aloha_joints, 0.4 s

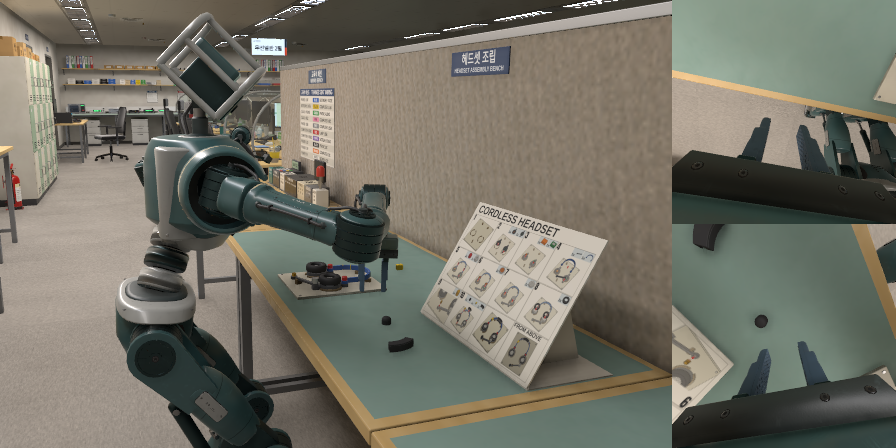R joints 73 50 -78 119 -99 95 -2, 391 -188 79, 0 0 -100, -93 37 0, 39. L joints 110 118 -88 134 -83 111 17, 202 449 182, 0 0 -100, -1 -100 0, 37. Torso joints 329. Base. Camera -121 -1472 517, 30 93 -21, 95 -31 0
[1.919, 2.065, -1.527, 2.339, -1.440, 1.933, 0.290, 0.34, 1.280, 0.879, -1.354, 2.070, -1.734, 1.652, -0.027, 0.35, 0.329, 0.000, 0.000, 0.000]

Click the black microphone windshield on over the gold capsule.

[1.919, 2.064, -1.527, 2.340, -1.440, 1.934, 0.291, 0.34, 1.216, 0.975, -1.362, 2.000, -1.783, 1.580, -0.037, 0.35, 0.329, 0.000, 0.000, 0.000]
